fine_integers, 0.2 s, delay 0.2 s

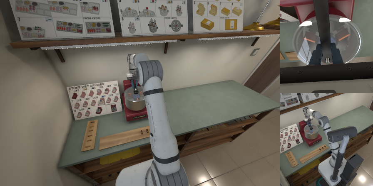R 657 -12 265, -21 0 -98, -2 -100 0, 21. Base. Camera 6 127 731, 75 -21 -63, -27 -96 0
65665,-1167,26487,-31222,321,3289,2106,0,0,0

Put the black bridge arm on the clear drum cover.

65686,-1164,26058,-31222,318,3264,3206,11,0,0
